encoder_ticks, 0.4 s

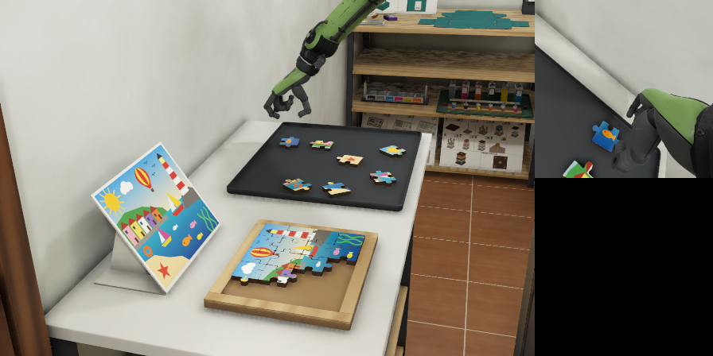R joints -60 67 40 21 120, 31 -764 74, -3 9 -100, 50 -86 -9, 31, tips 16 15 108, 16 79 108, 7 44 74, -10 40 66. Torso joints 832. Base. Camera 1328 231 623, -70 -59 -40, -63 78 -3
1368,2811,2505,2287,3418,31,16,15,108,16,79,108,7,44,74,-10,40,66,832,0,0,2048

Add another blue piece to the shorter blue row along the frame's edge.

1369,2810,2508,2282,3415,31,16,15,108,16,79,108,7,44,74,-10,40,66,819,0,0,2048
